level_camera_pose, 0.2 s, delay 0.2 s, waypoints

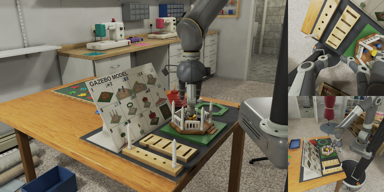R 155 341 824, -1 100 -7, 14 7 99, 23, tips 0 -24 176, 30 122 159, 0 22 178, -30 124 157. Base. Camera 527, -1 33 94, 100 4 0
R539585456499600493514507599023t500500500i500500500m500500500r500500500 B500500500

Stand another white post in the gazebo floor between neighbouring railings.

R526585434499600493514507599024i500504496r500500499
